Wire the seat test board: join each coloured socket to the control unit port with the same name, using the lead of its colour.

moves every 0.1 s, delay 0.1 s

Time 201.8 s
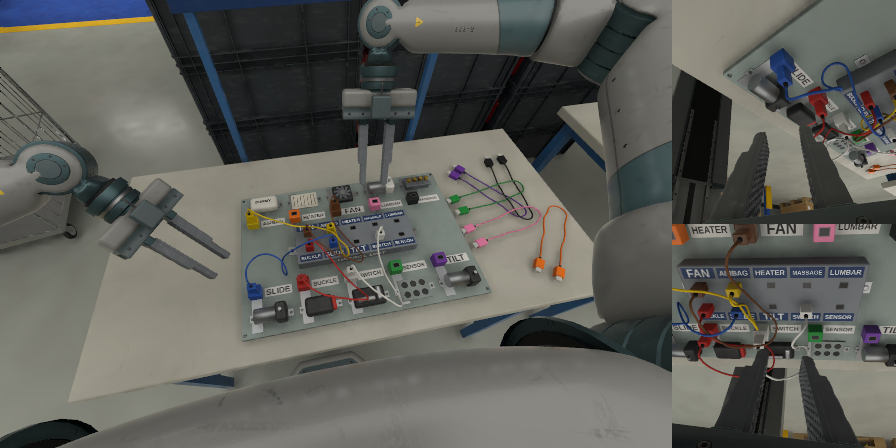C557 R521610349501589453600500502033e600541350 L446619307560576475538500593033e343571264 E489557

L503470515503526506500e525488557
L504475520504526506500
L504481525504526506500
L504488529505526505500
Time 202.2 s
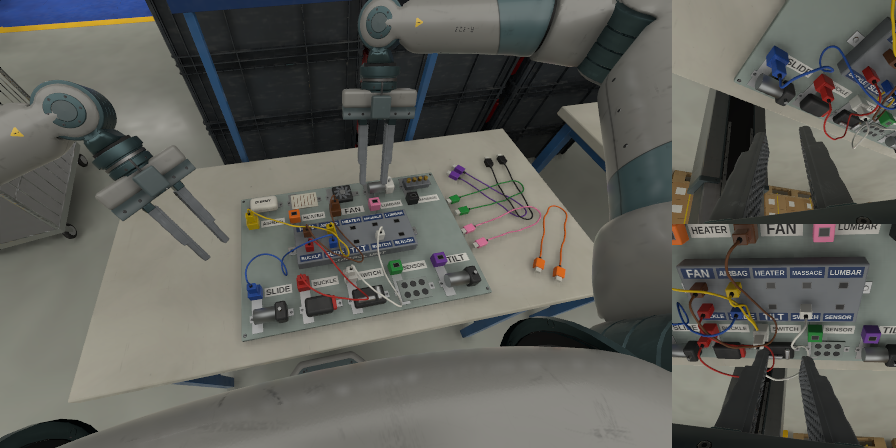C557 R521610349501588453600500502033e600541350 L447610312546580463563500578033e350567280 E489557

L504494531505526505500
L505498532506526505500
L505500531506525504500
L505501529506523503500e535491538
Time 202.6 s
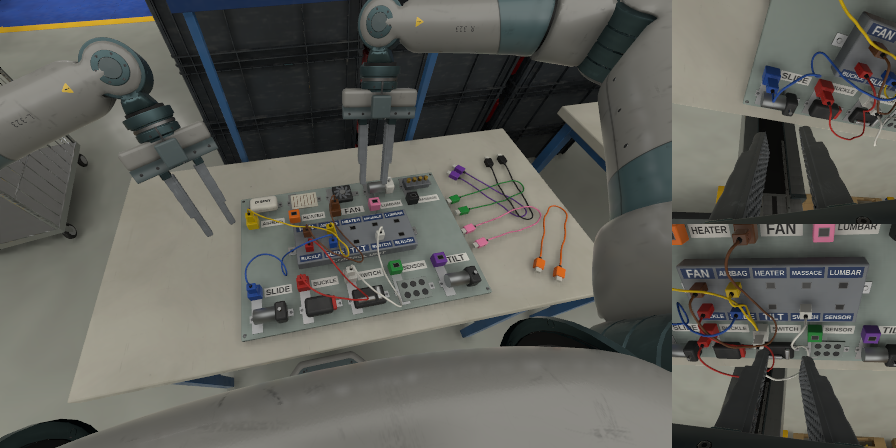C558 R521609349501588453600500502033e600541350 L448608320533584457580500560033e360564297 E489557

L504501525505520503500e528487530
L503501519504515502500e522484523
L501501512503510502500e514486515
hold
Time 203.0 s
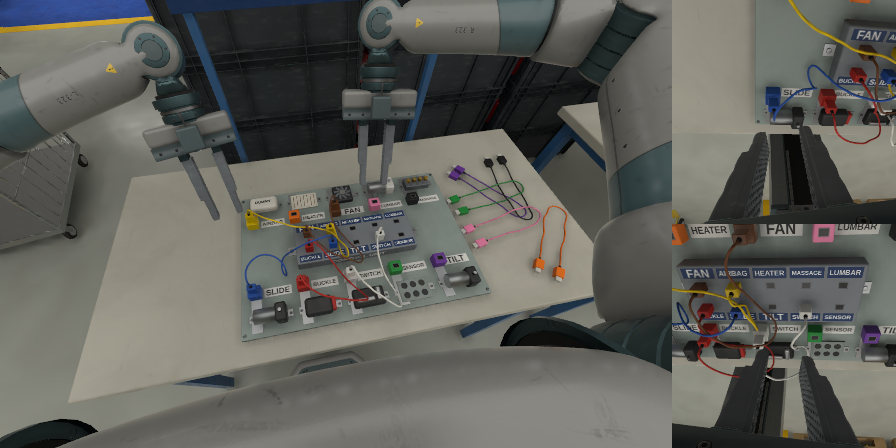C558 R521610349501588453600500502033e599541350 L449609329519587455592500538033e370561307 E489557

L500500502
L500499500501501500500
hold
hold
hold
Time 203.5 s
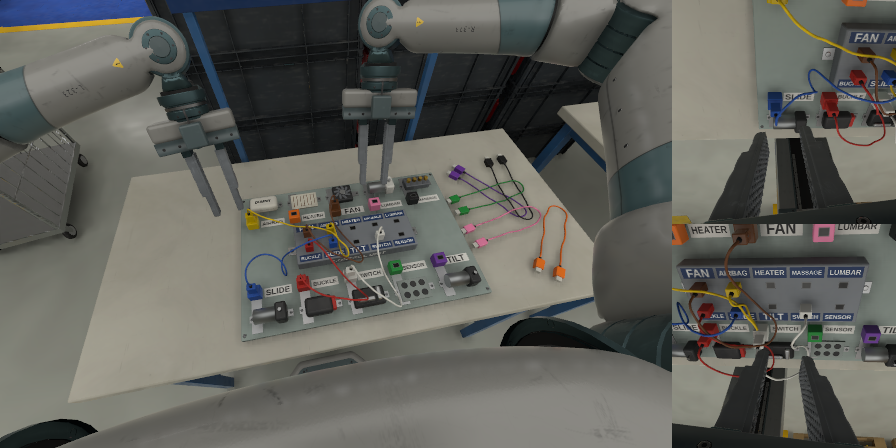C558 R521609349501588453600500502033e600541350 L449609331517588456594500535033e371559309 E489557

hold
hold
L499500499
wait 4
B503499496
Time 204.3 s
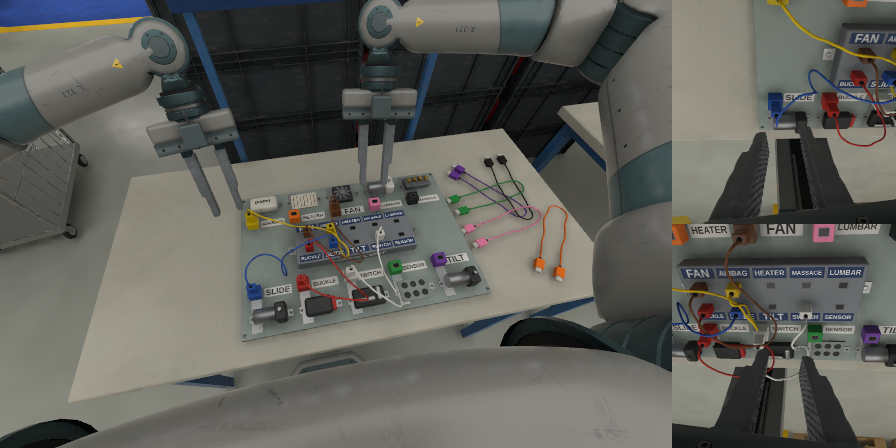C558 R521610349501588453600500502033e600541350 L449610331517588456594500535033e371559309 E489557

B510495483
B519490466
B528486451
L505500503 B535482440
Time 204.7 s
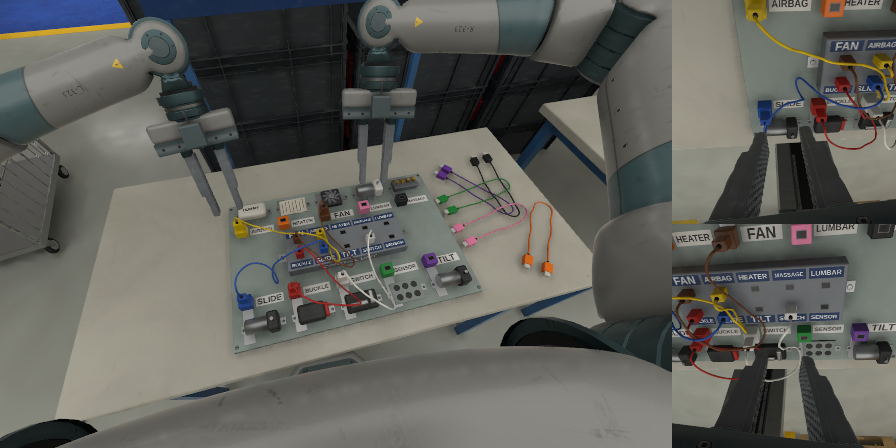C557 R521609350501589454600499502033e598541352 L449609332517588456593499535033e370559306 E489557

B538480434
B537480436
B532483443
B525487455
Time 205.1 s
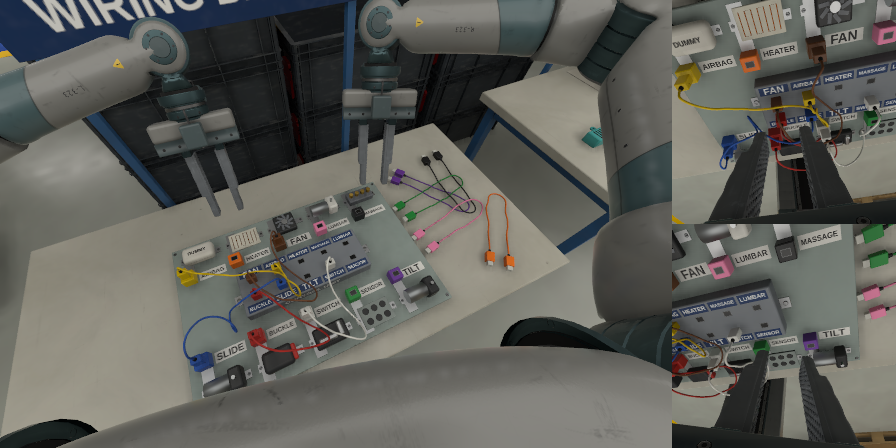C558 R521610349501588453600500502033e596541348 L449610330516588455594500535033e369559302 E489557

B515492470
hold
hold
hold
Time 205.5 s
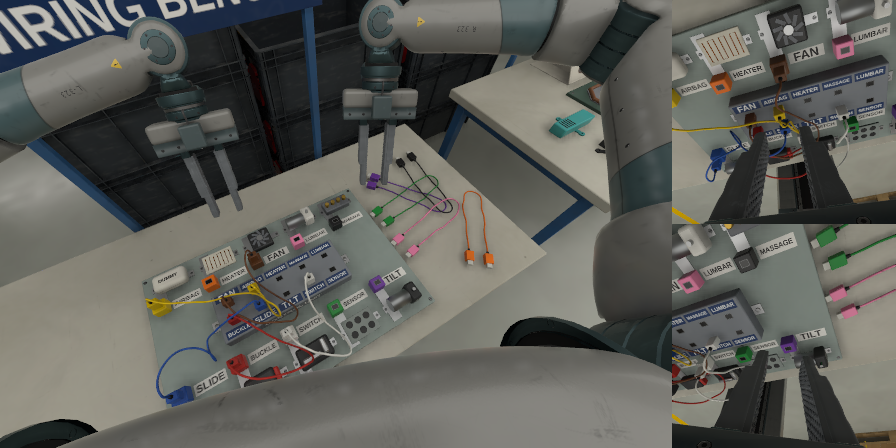C558 R521610348500588453600501502033e599540348 L448609330516588455594501535033e370558307 E489557

hold
hold
hold
hold
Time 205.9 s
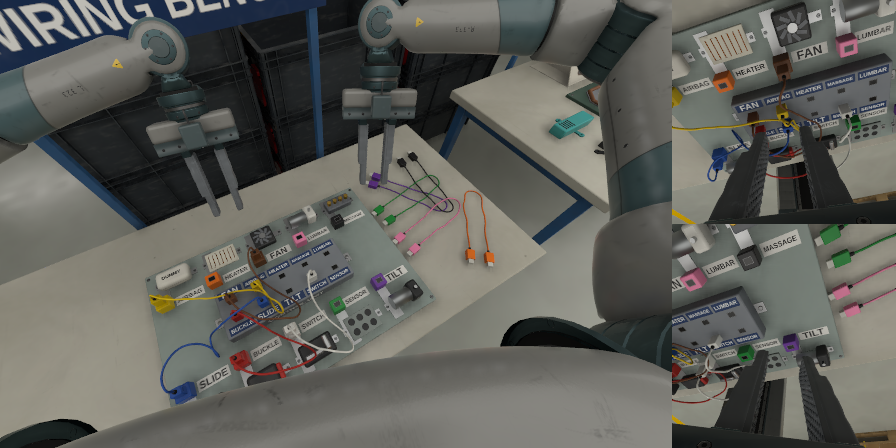C558 R521610349501588453600500502033e600541350 L449610331517588456594500535033e371559309 E489557

hold
hold
hold
hold
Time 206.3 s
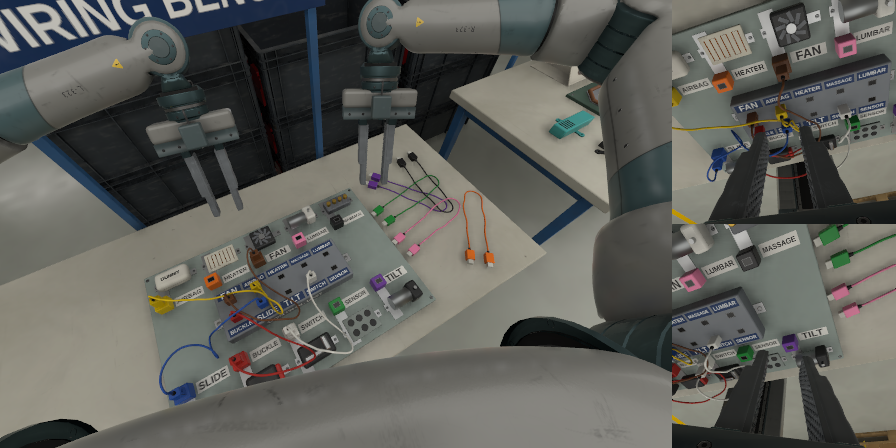C558 R521609349501589453600500502033e600541350 L449609331517588456594500535033e371559309 E489557

hold
hold
hold
E511500
E536500
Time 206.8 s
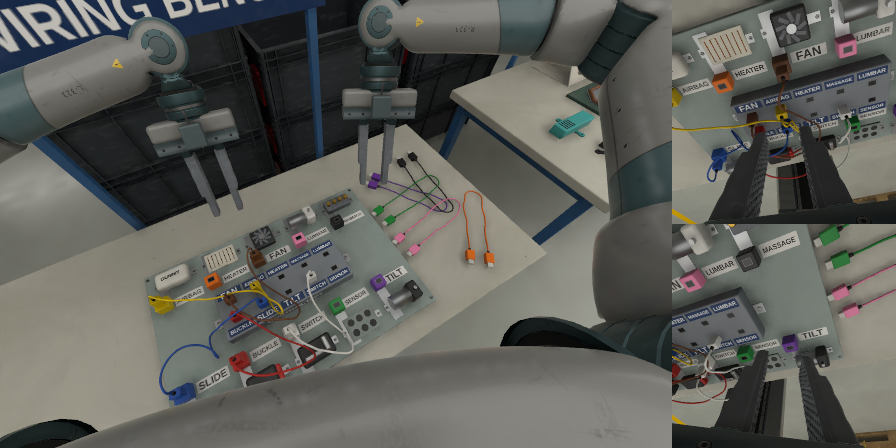C558 R521610349501588453600500502033e600541350 L449609331517588456594500535033e371559308 E489557

E568500
E592500
E598500
E582500
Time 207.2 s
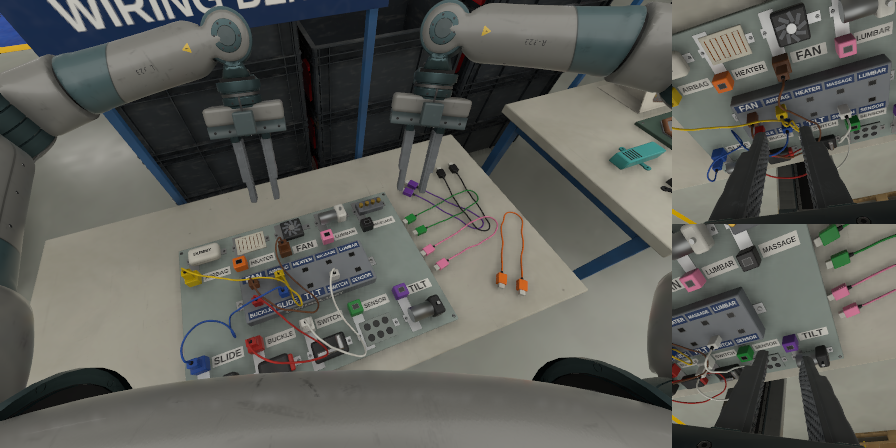C558 R546610342490588454598500479033e623541325 L471609340506588453599500513033e391559336 E502557

E551500
hold
hold
hold
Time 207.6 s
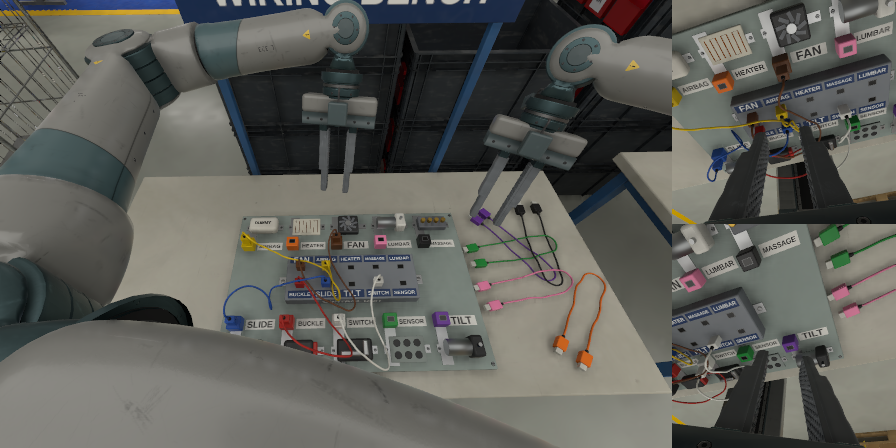C558 R573610325478588459588500453033e642541288 L501609344493588453599500486033e422559362 E518557

hold
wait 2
R503500496502496499500
R506501493504492498500
R511502488506486497500
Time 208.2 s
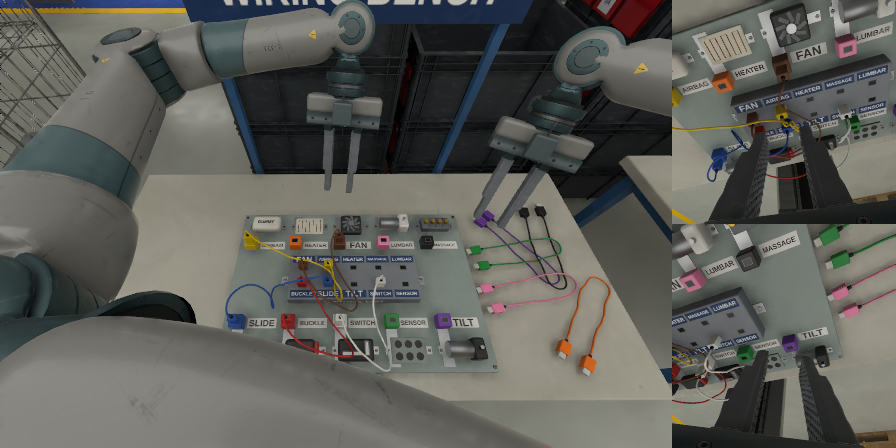C558 R574610324478589459588500453033e643541286 L502609344493588453599500485033e424559363 E519557

R515502484508482497503
R518503482510478497500
R519503481511477497500
R520503481511476497500
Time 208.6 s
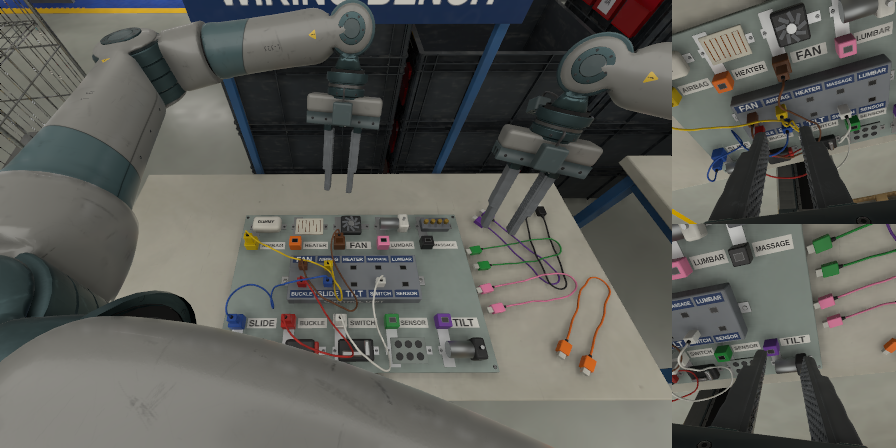C558 R579611320488592463595500469036e645540283 L502609344493588453599500485033e424559363 E519557

R520503481511476498500
R520504481511476499500
R520504480511476500500
R520504480511476500500
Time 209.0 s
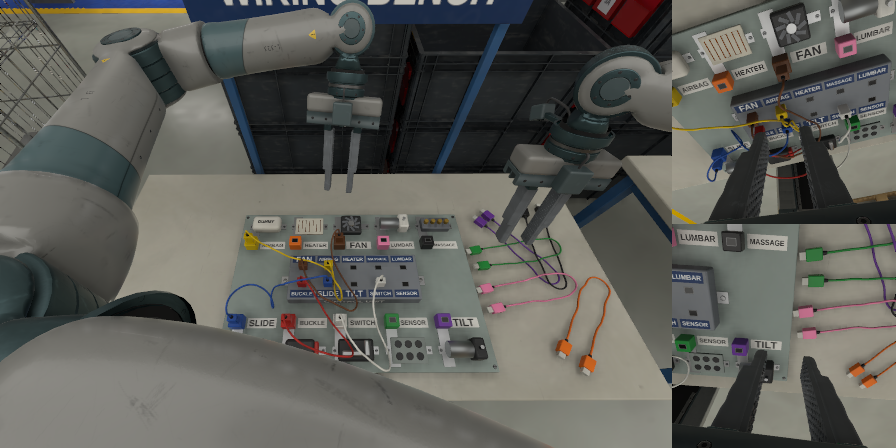C558 R585612315498596473600500495036e650539277 L502609344493588453599500485033e424559363 E519557

R520503480511477501503
R519504480511477502500e519502461
R519504480511477503500e519503457
R519504480510476503500e519507455
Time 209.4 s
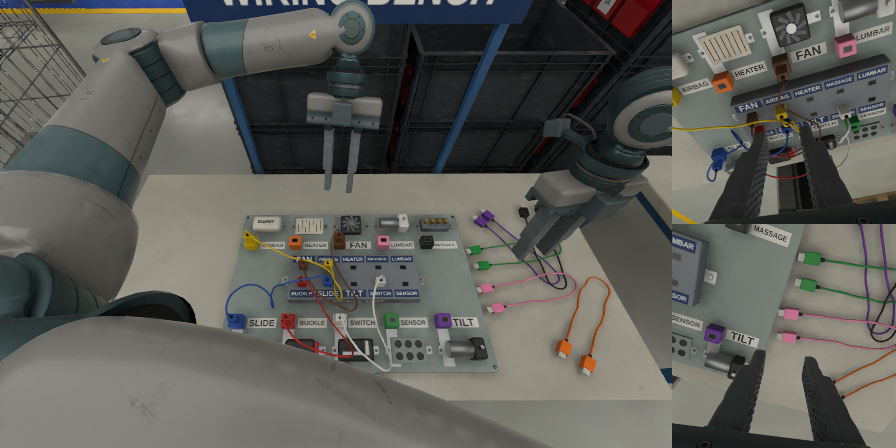C557 R591613309503599486598500520039e656540266 L502609344493588453599500485033e424559363 E519557

R519503481510476504500e519509450
R519504480510476504500
R519504480510477505500
R520504480510477506500
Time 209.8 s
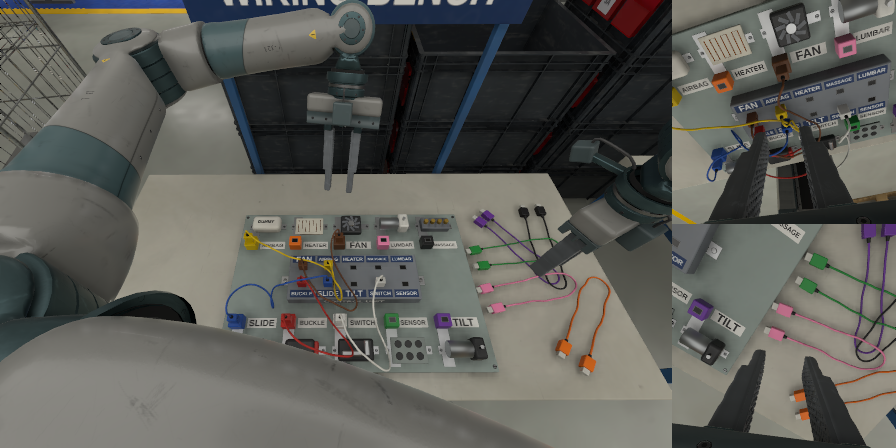C557 R598615303501600498589500545039e662542250 L502609344493588453599500485033e424559363 E519557

R519504480509476507503
R519504480509476507500
R519505480508476508500
R519505480508476508500
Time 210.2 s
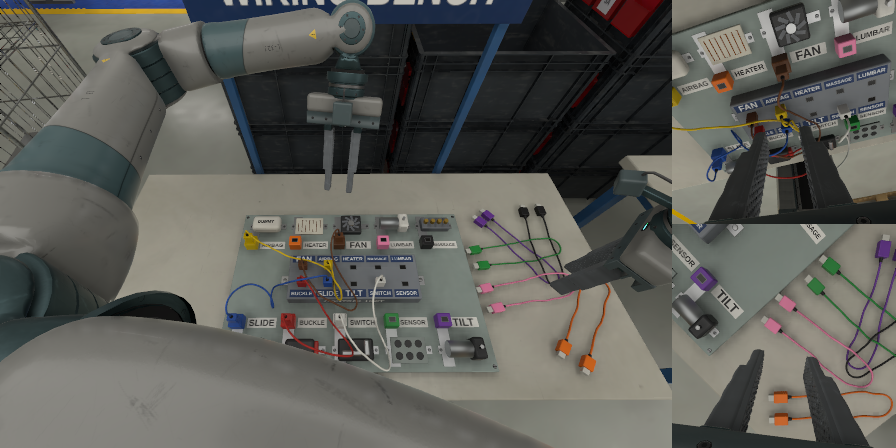C557 R603616298494600506577500564042e666546229 L502609345493588453599500485033e423559364 E519557

R520506481507476509500
R519506481507476509500
R519506481506476509500
R519506481506477509500
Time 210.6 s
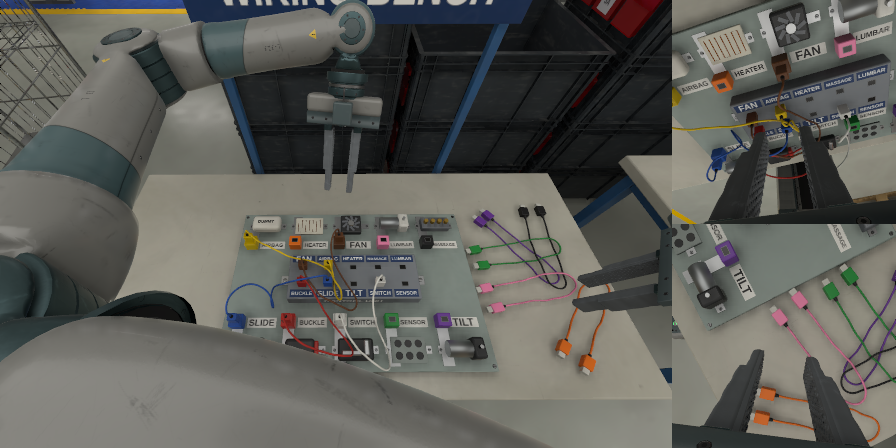C557 R610619291481597512555501584042e666549210 L502609345493588453599500485033e423559364 E519557

R519507481505476510503
R519508481504476510500
R518509481503476511500
R518510482503476511500
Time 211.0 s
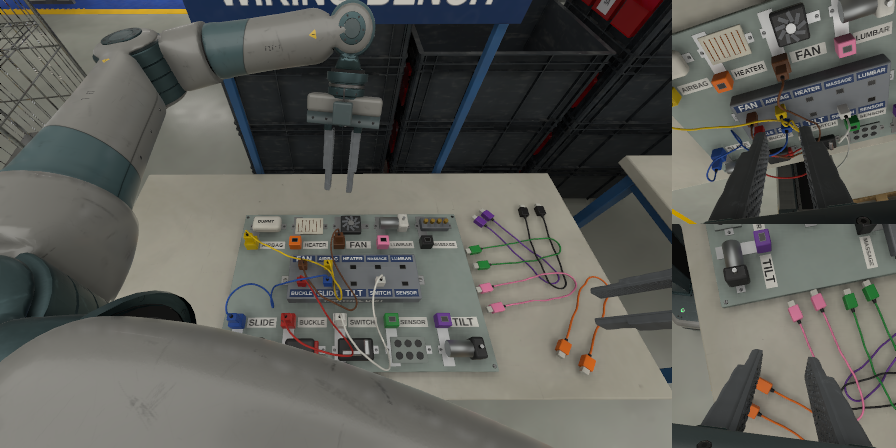C557 R617621286467594510531500595045e664550197 L502609345493588453599500485033e424559364 E519557

R517511482502476511500
R516513482501476511500
R516515483500476511500
R515517484500476511500
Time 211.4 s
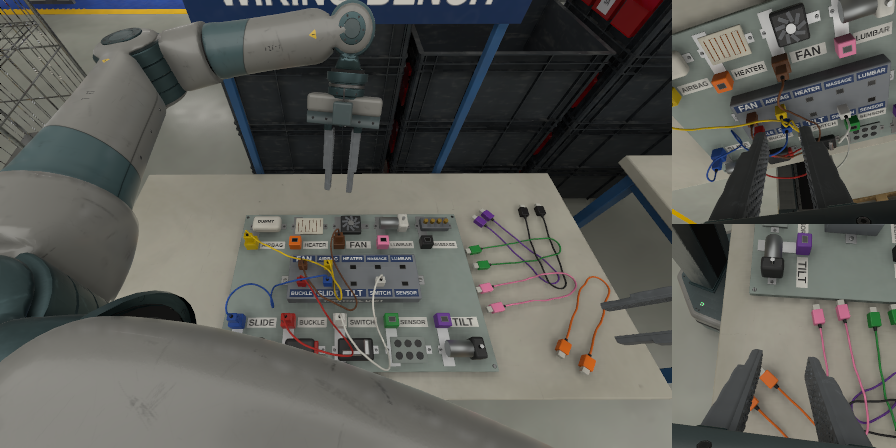C557 R622625280454589502506500600045e663551195 L502609345493588453599500485033e423559364 E519557

R514518486499476511500
R512520487498476511500
R511521488497476511500e507505537
R510522489497476510500e505507541
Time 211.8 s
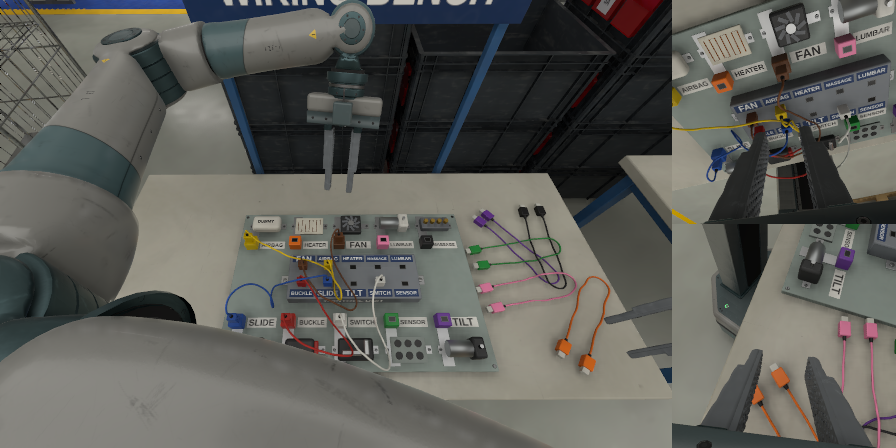C557 R627631275445582488480500598045e664552201 L502609345493588453599500485033e423559364 E519557

R509523490496476510500
R508523491496476510500
R507525491495476509500
R506525492494476509500
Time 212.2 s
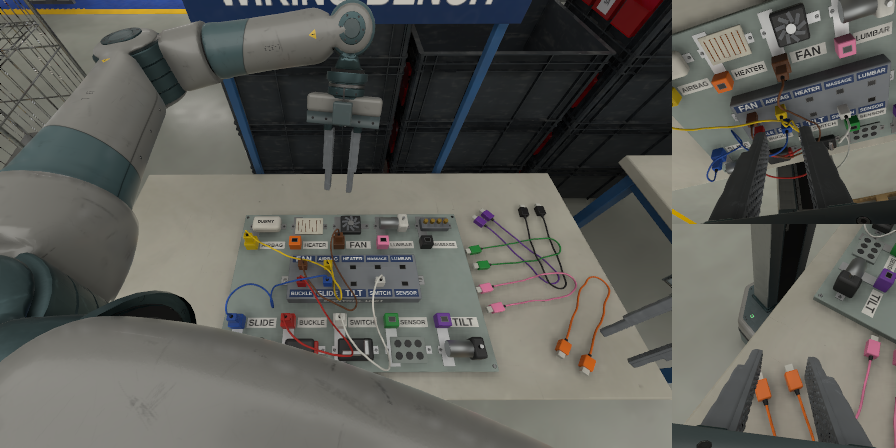C557 R631638272440575470455500589045e666555214 L502609345493588453599500485033e423559364 E519557

R505525493493477508500
R505523494493478507500
R504522494494480506500
R504520495496485504500
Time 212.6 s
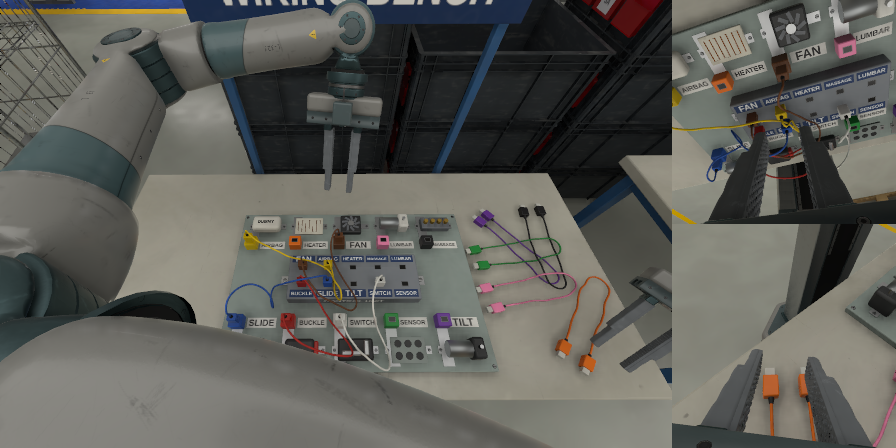C557 R633646270443566450434500575045e665561229 L502609345493588453599500485033e423559364 E519557

R503518495497491503500
R502512496
R501506497499498500500
hold
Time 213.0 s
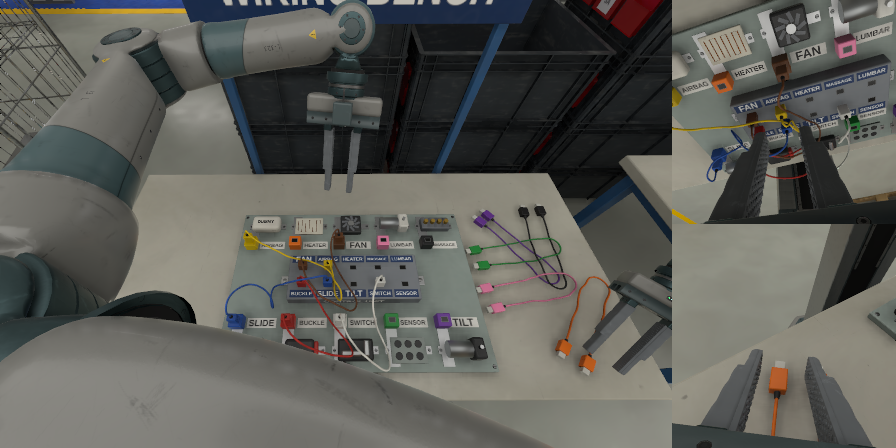C557 R634653269448561441425500566045e663565236 L502609344493588453599500485033e423559363 E519557

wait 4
R498499500
hold
hold
R498507499500500500489
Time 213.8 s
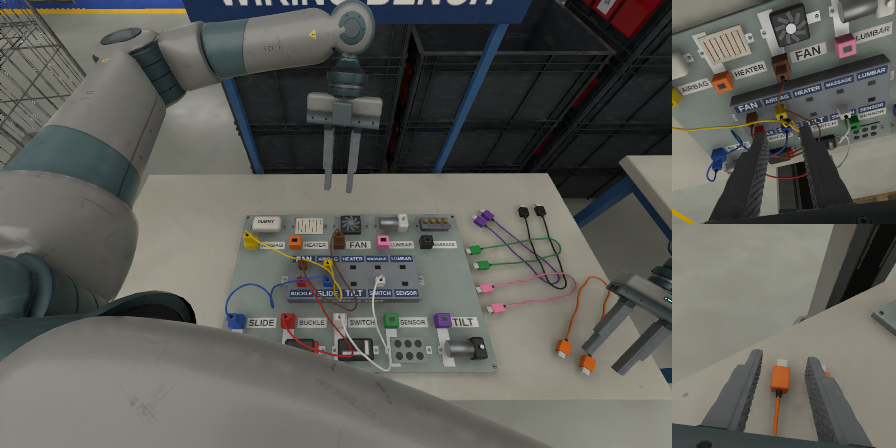C557 R634653269448561440424500565045e663566237 L502609345493588453599500485033e423559364 E519557

R497515499
R498520499
R498519499
R499514499e497505510
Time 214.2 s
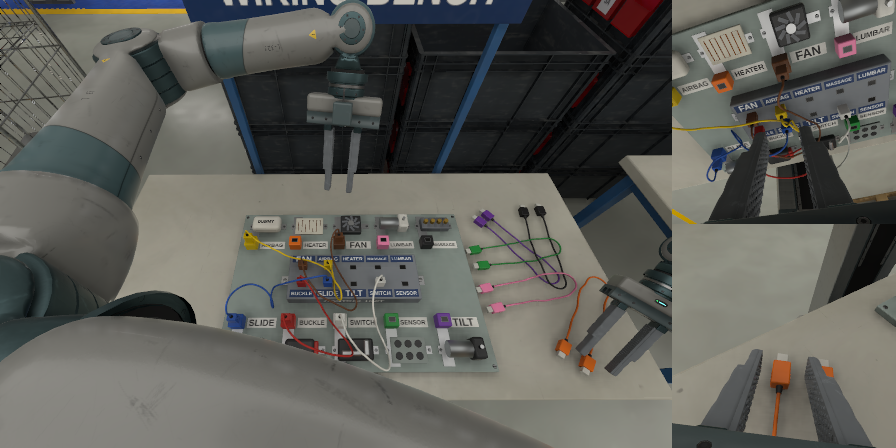C557 R634658269448561440424500565045e663568239 L502609345493588453599500485033e423559364 E519557

R499509499
hold
hold
hold
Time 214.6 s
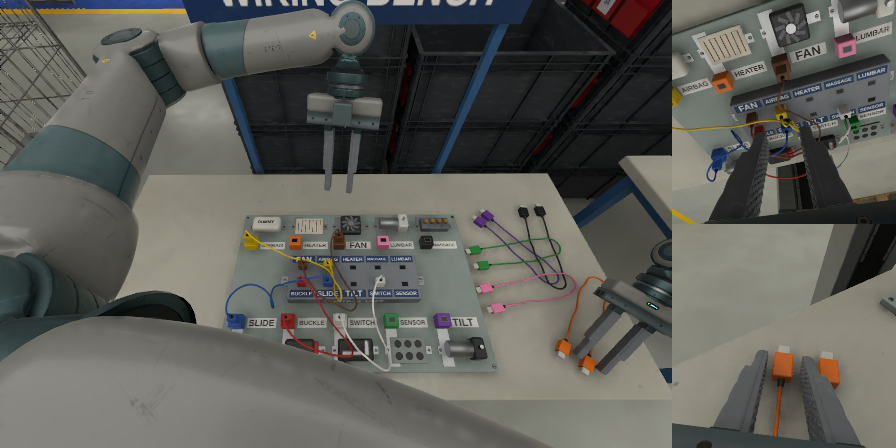C557 R634661268448561440424500565034e662569240 L502610344493588453599500485033e423559363 E519557

R499499500501500500466
hold
hold
hold
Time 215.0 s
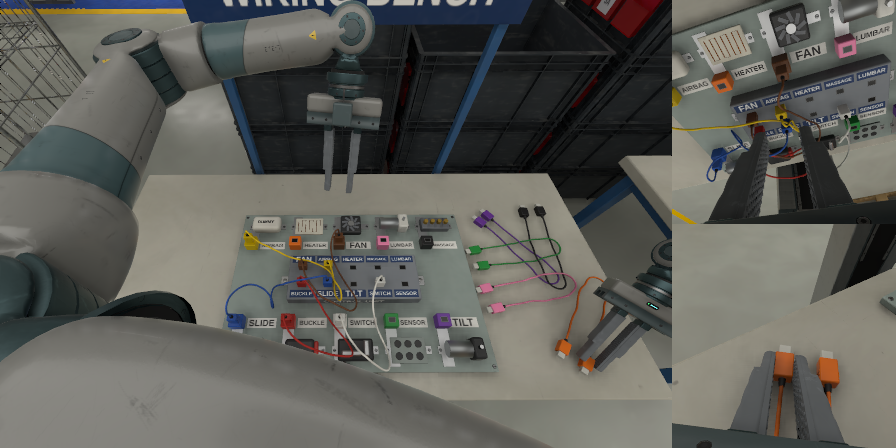C557 R634661269448561440424500565019e662569240 L502610344493588453599500485033e423559363 E519557

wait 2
R495489500500502499500
R492477502501505498500
R487460505503509497500
R483446507504512496500
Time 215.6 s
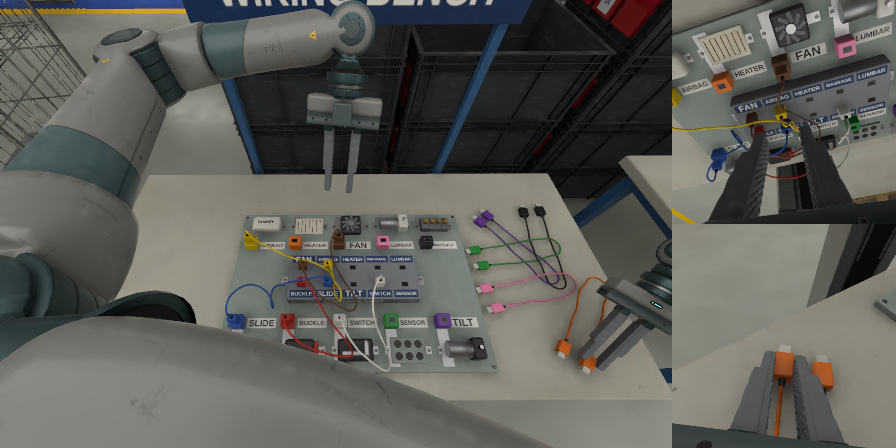C557 R633658269447562442426500567019e663568238 L502610344492588453599500485033e423559363 E519557

R480437508504514496500
R478433508504515496500
R478432509504516496500
R479432509504516495500
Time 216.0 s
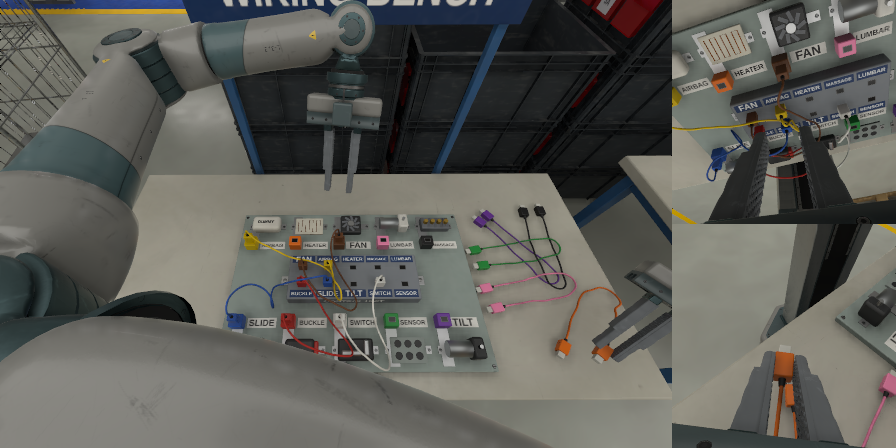C557 R627639272443568454437500578019e665559227 L502610345493588453599500485033e423559364 E519557

R479432510503516495500
R479432510503515495500
R479432510503515495500
R480432510503515495500e499482480 Le502501501
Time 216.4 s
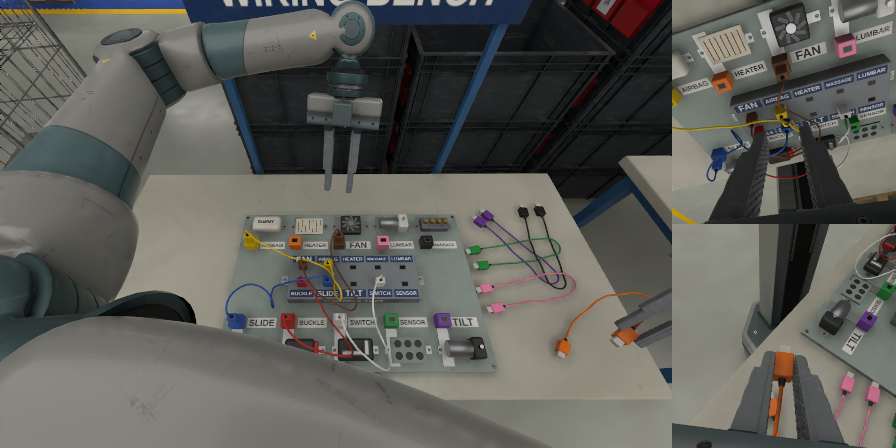C557 R621618276441573467451500587019e666553215 L502610345493588453599500485033e423559364 E519557

R480432510503516495500
R480431510502516495500
R480430510502516494500
R480432510502515494500
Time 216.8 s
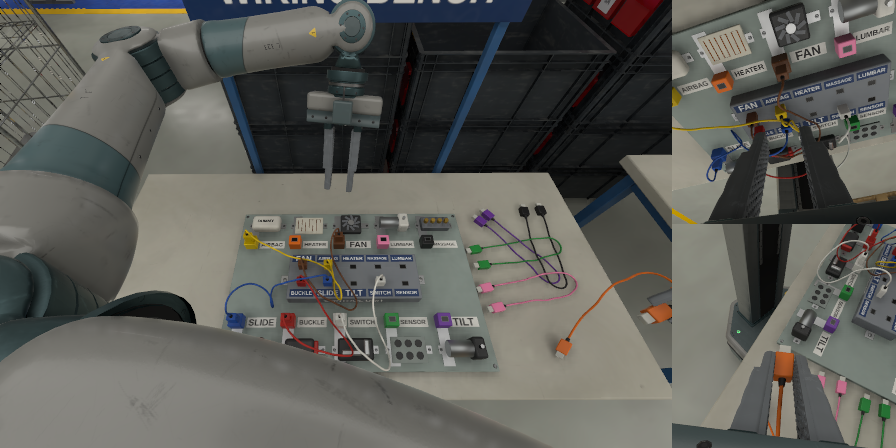C557 R615596279441578479467500594019e665547209 L502609345492588453599500485033e423558364 E519557

R480433510502515494500
R481434511501515494500
R481438511501516494500
R482444511500516494500
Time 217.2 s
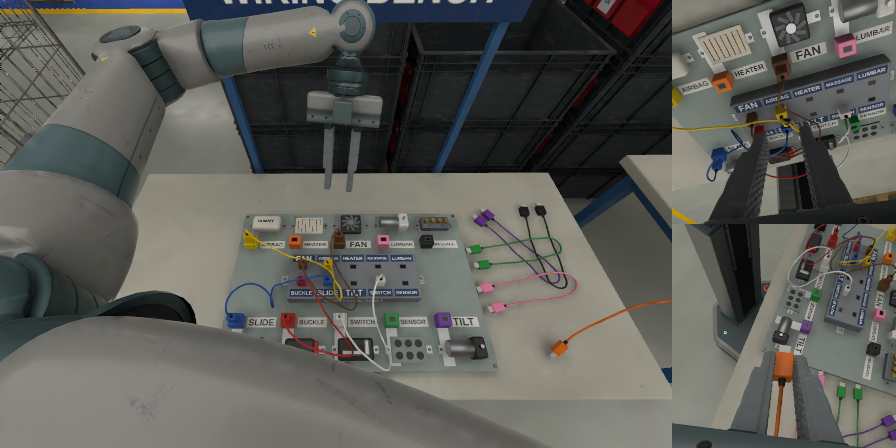C557 R610575283445583490483500599019e665542209 L502609345492588453599500485033e423558364 E519557

R484450510500516494500
R488455509500515494500e499479513
R492458508500515494500
R495459507500515493500
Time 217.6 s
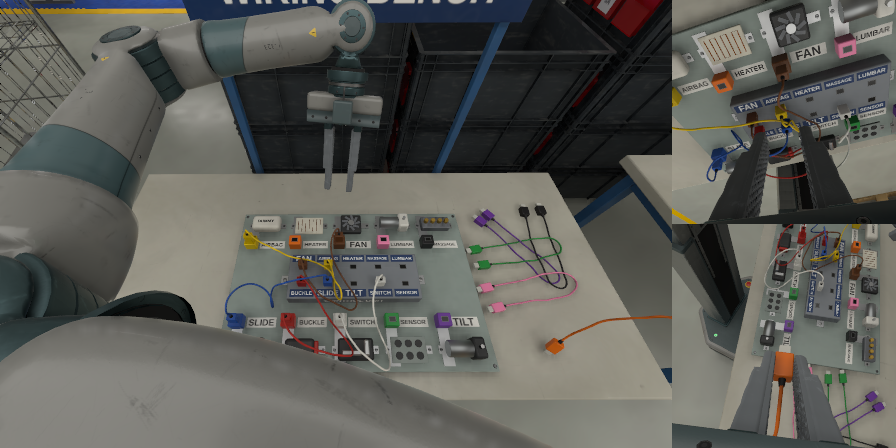C557 R606560286450586500500501600019e665537213 L502609345493588453599500485033e423558364 E519557

R496458508500516493500
R495456509499516493500
R492453511499516493500
R488452513499515493500
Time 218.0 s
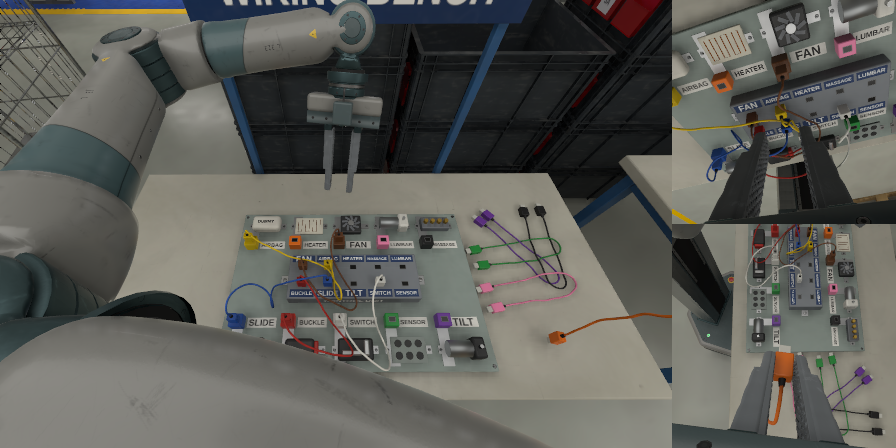C557 R605549289456590507515500599019e664530217 L502609345492588453599500485033e423558364 E519557

R484450516499515493500e489459531
R480452518498515493500
R477464521498515494500
R473479523498516494500
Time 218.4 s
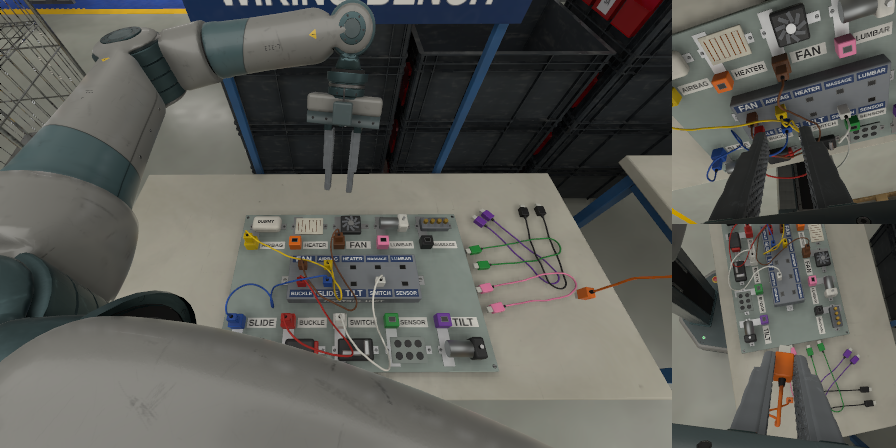C557 R601532294466593512534500594019e661519226 L502609345492588453599500485033e423558364 E519557

R469492526498516494500
R465498528497516494500
R460501531497515494500e478467540
R457502534497515494500e474465543
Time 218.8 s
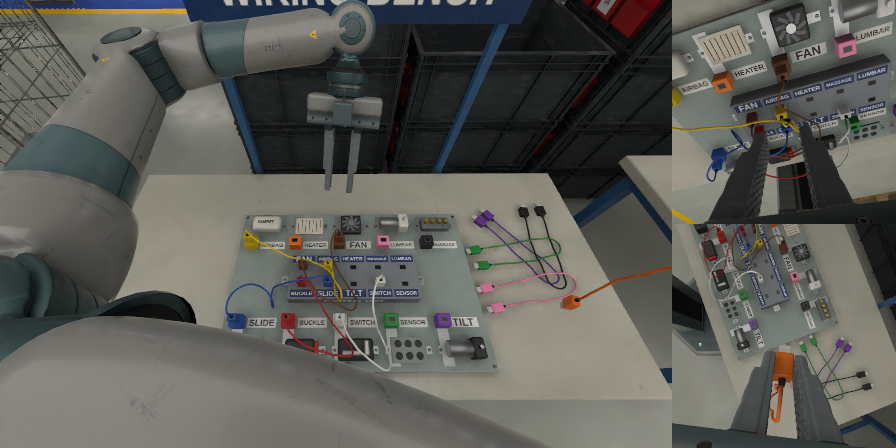C557 R591529303474596514549501587019e657508236 L502610345492588453599500485033e423558364 E519557

R454502535497515494500e470465545
R454502535497516494500e467467546
R456502533496516495500e465469545
R460503531496516495500e464472542 L501499499500500500503
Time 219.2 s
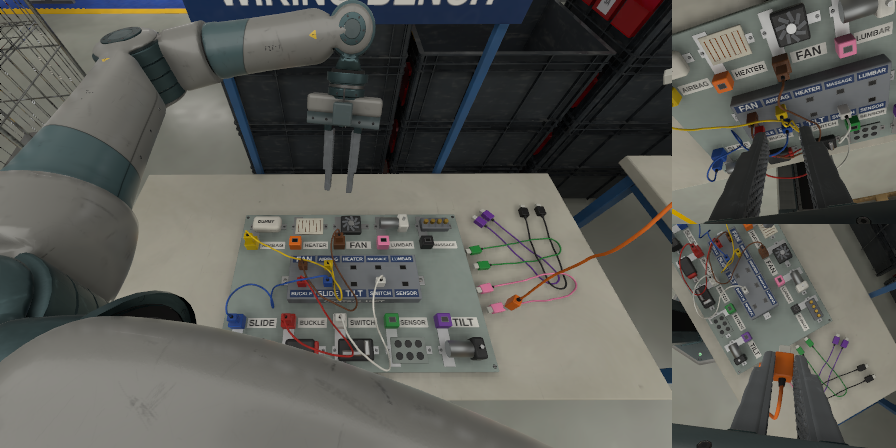C557 R578530314483598513563500577019e648497249 L502610344492588453599500485033e424558363 E519557

R465503528496515496500e465475539 L510501496500498500500
R469504525496515495500 L523505493499495500500
R475504522496515496500 L542509488499492500500
R479505520495516496500 L557513485498489500505
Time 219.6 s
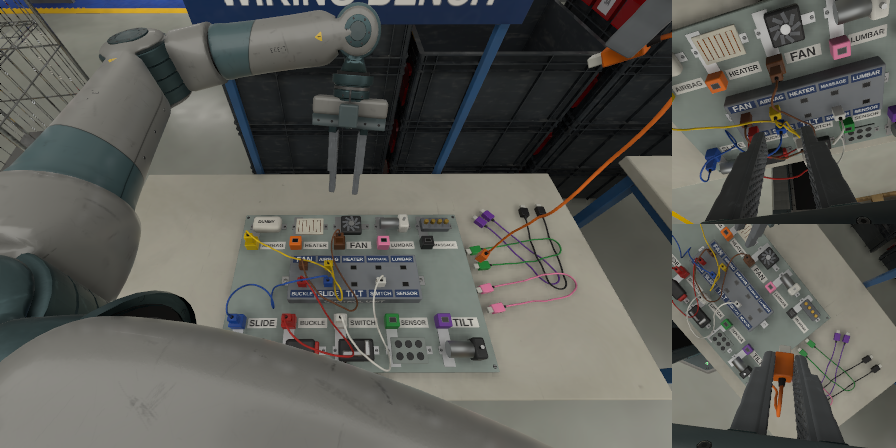C557 R567531323490599510575500566019e637488262 L507611343494588453599500487036e426559364 E519557

R484509517495516496500 L567515482498488500500
R489516514495515496500 L572515482498487500500
R493528510495515496500 L573516481499486499500
R497538508495515497500 L572516481499486499504
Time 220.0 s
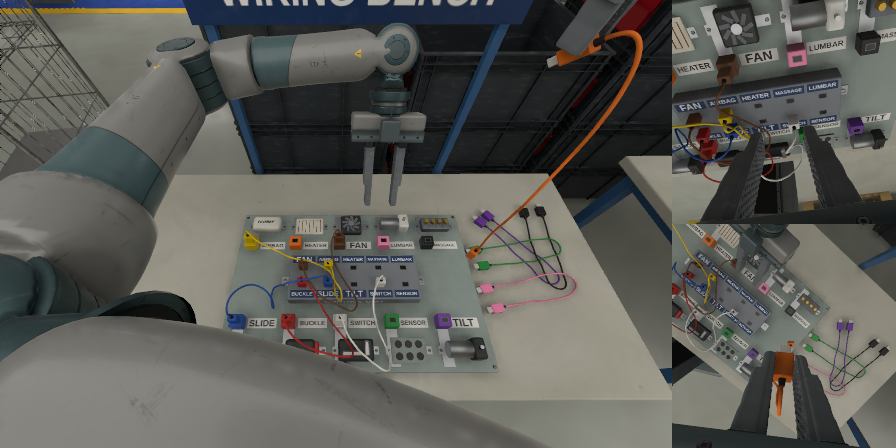C558 R562535329496600506585500552019e628484270 L527615338499587450600501500041e441563365 E519557

R500544505495513497500e496510516 L572518481499486499500
R501544502496510498500 L571519481498486499500
R501541500 L565522483498487499500
R501536499499504500500 L556524485499488499500
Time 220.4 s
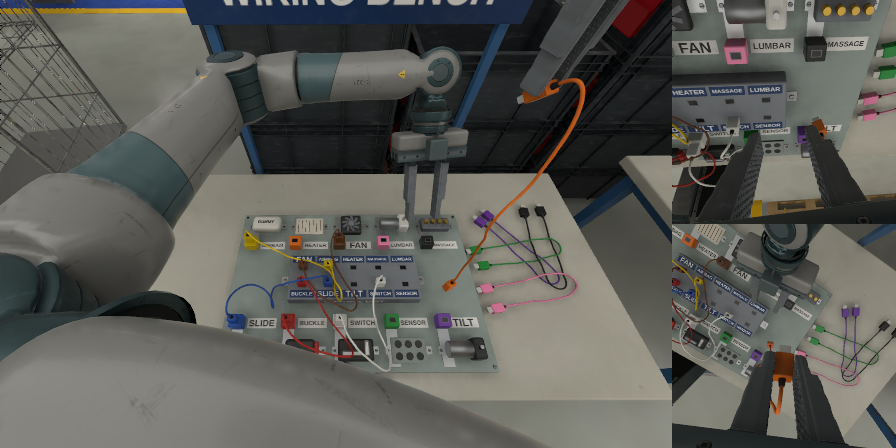C558 R562548331500600501592500540019e626486275 L549621333507586449599501515045e458567364 E519557

R499529498 L542524488499491499500
R499523499500501500500 L530520492500493499500
R498514499 L517514495500495499500
R498507499
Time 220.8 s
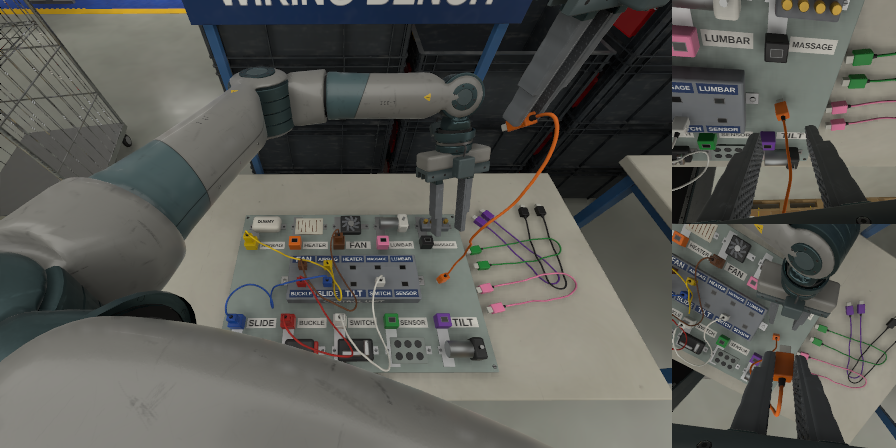C557 R562558331499600500593500537019e628490277 L563628329512585449597501524045e469571361 E519557

hold
hold
hold
hold
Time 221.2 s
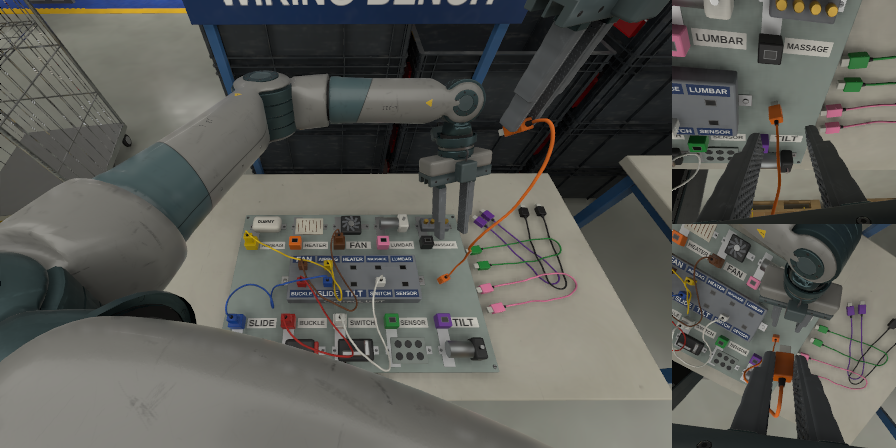C557 R562559331500600500593500537019e628491277 L564630329514585449596500526045e470573360 E519557

hold
L498505494501500500500
L498512489502500500500
L497523481504500501500
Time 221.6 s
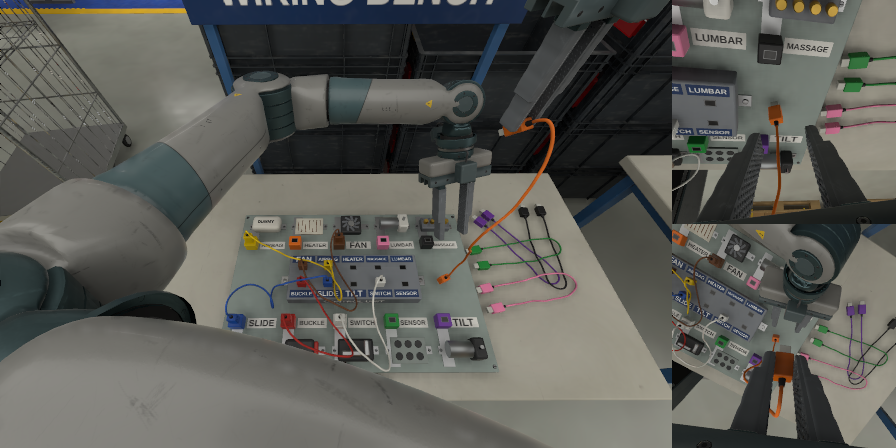C558 R562559331500600500593500537019e628491277 L564631329514585449596500526045e470573360 E519557

L497532475505500502500
L498539472506500502500
L499542472506500502500
L501540475
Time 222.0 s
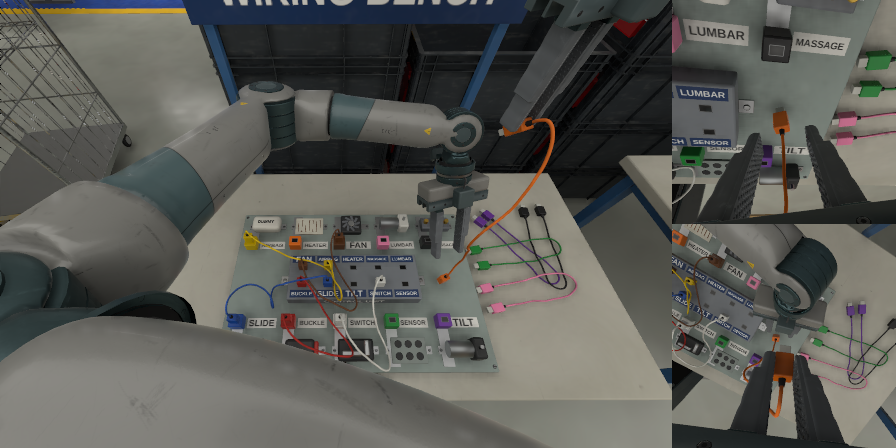C557 R562559331500600500593500537019e628491278 L564641321512588454596501526045e471577359 E519557

L502536478503500501500
L502530483
L502522487
L500514492
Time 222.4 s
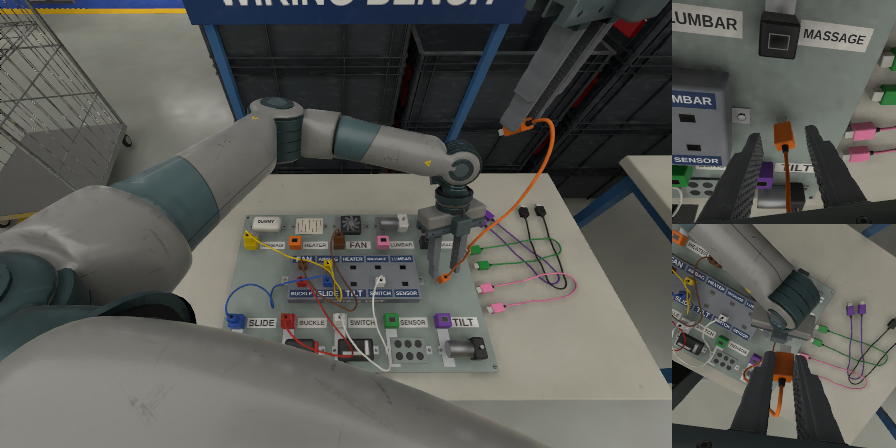C557 R562559331500600500593500537019e628491278 L565652315511590457596501526045e474582357 E519557

hold
hold
L499500499500500499460
L499499500500500500460
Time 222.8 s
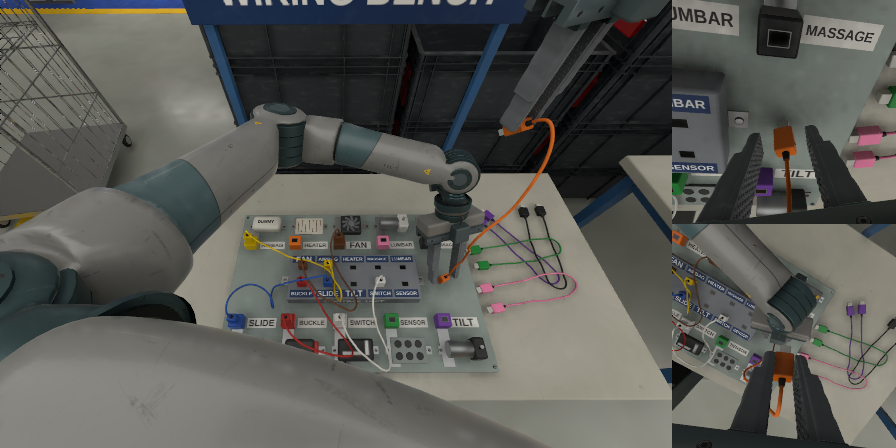C557 R562559331500600500593500537019e628491278 L565655314511590457596501526045e474585356 E519557

L499499500500500500460
hold
hold
L499499499500500500467
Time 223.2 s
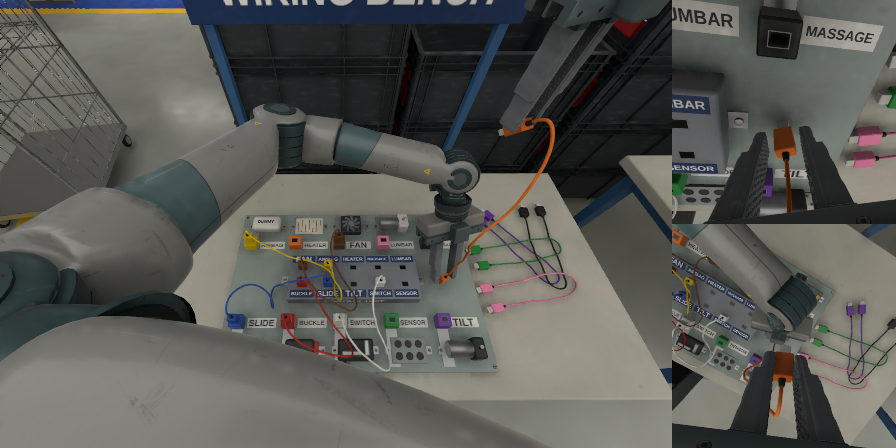C557 R562559331500600500593500537019e628491278 L565655314511590457596501526020e474585356 E519557

hold
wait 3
L497488500
L495474501500501499500
L491455502500502499500
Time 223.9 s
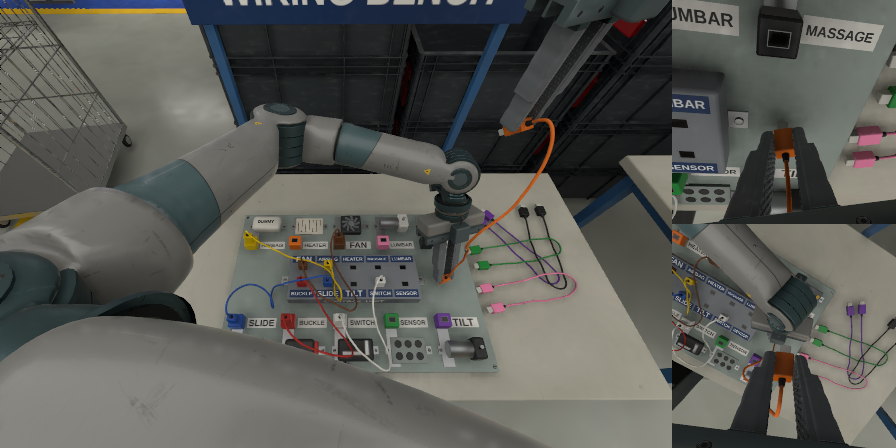C557 R562559331500600500593500537019e628491278 L565655314511590457596501526019e474584356 E519557

L487441502499503499500
L482433503498504500500
L477430505498505500500
L467435508498505500500
